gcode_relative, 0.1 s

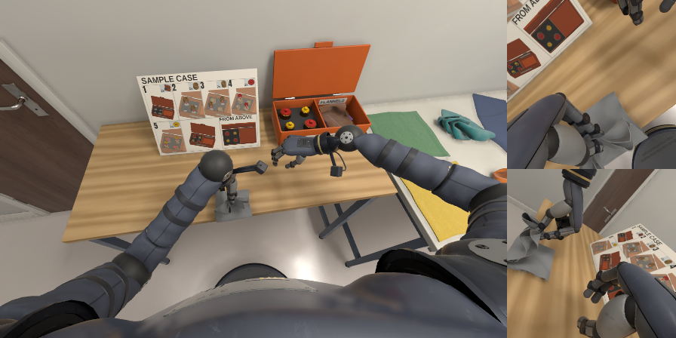R 473 -158 965, 11 28 -95, 33 89 31, 27, tips 15 26 124, 23 68 125, 6 68 126, -10 40 66, -22 39 59. L 384 23 938, -39 2 -92, -92 4 39, 0, tips 15 -36 125, 24 -48 125, 6 -49 126, -10 -43 56, -22 -42 51. Base. Head -8 58. Camera 119 -9 1526, 52 -7 -85, -14 -99 0

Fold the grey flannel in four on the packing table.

T1 G91 G1 X0.0 Y0.0 Z0.0 A0.0 B0.0 C0.0 S26.7
T2 G91 G1 X5.4 Y0.3 Z-4.5 A0.0 B3.2 C-0.5 S0.0
